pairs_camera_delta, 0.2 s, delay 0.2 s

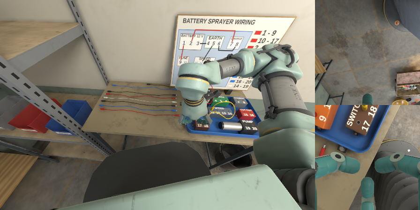R 160 62 455, 30 53 79, -15 84 -52, 22, tips 0 -19 132, 17 9 132, -17 9 132. L -411 92 189, 0 64 77, 99 -13 11, 142, tips 0 82 147, 71 -41 147, -71 -41 147. Base. Head -10 50. Camera 531, 0 -64 -77

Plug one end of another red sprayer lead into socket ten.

R: position x=-64 y=-31 z=+67 rotation rx=+17.7 ry=+27.2 rz=+27.6 grip=+1 thumb thumb_x=+0 thumb_y=+0 thumb_z=+0 index index_x=+0 index_y=+0 index_z=+0 middle middle_x=+0 middle_y=+0 middle_z=+0 | L: position x=+0 y=+0 z=+0 | base forward=+0 left=+0 turn_left=+0.0
